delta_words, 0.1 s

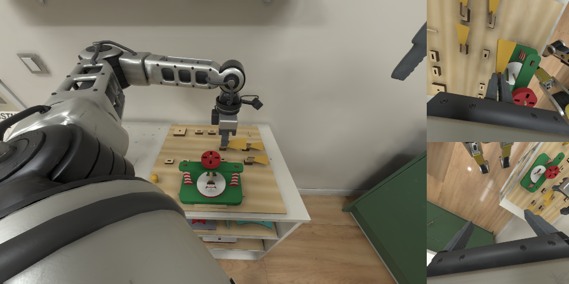R 232 37 110, 0 100 0, -69 0 72, 110. L 37 318 356, -3 100 2, -3 1 -100, 5. Base. Head 46 42. Camera 499, 0 67 74, 100 0 0

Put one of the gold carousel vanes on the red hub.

R right 0 L left 9 up 36 near 33 tipnear 1 tipright 1 close 5 B500500500 E500500
